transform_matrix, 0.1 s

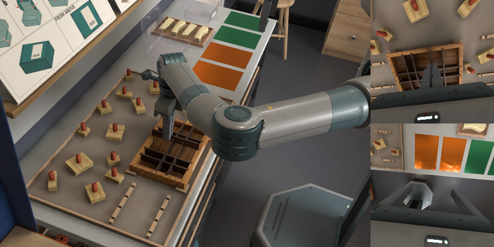R 482 -202 261, 0 0 -100, 0 -100 0, 128. L 618 333 63, 0 0 -100, 6 -100 0, 4. Base. Camera 251 1202 953, 25 -70 -66, -91 -40 8
right matrix: 1.000 -0.001 -0.002 0.482 -0.001 -1.000 -0.001 -0.202 -0.002 0.001 -1.000 0.261; gripper: 0.128
left matrix: 0.998 0.059 -0.004 0.618 0.059 -0.998 0.001 0.333 -0.004 -0.001 -1.000 0.063; gripper: 0.004
base: 0.000 0.000 0.000

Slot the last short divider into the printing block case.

right matrix: 1.000 -0.001 -0.001 0.482 -0.001 -1.000 0.000 -0.202 -0.001 0.000 -1.000 0.261
left matrix: 0.998 0.059 -0.004 0.618 0.059 -0.998 0.001 0.333 -0.004 -0.001 -1.000 0.052; gripper: 0.000
